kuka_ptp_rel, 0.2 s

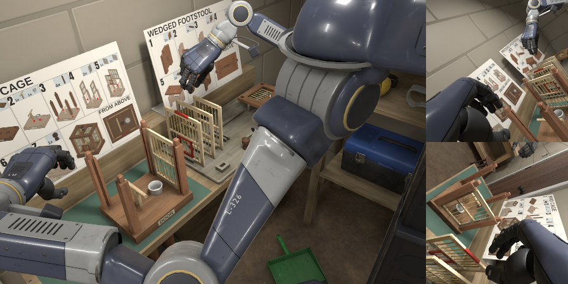R joints 38 40 -51 99 54 -78 -58, 532 -110 279, 43 -4 -90, 19 98 5, 18, tips 15 31 125, 24 64 126, 6 63 125, -10 40 66, -21 39 59. L joints 67 56 -53 58 114 -90 -82, 518 356 308, 26 -51 -82, -36 73 -57, 34, tips 15 -22 124, 21 -71 126, 4 -71 126, -13 -72 122, -28 -74 109. Torso joints 755. Base. Camera -2 604 751, 44 -66 -61, -85 -52 -5

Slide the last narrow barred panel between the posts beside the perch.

R: PTP_REL {A1 5.07, A2 0.17, A3 2.16, A4 -2.95, A5 4.71, A6 -2.31, A7 -8.11}
R: GRIP(18.3)
L: GRIP(34.9)
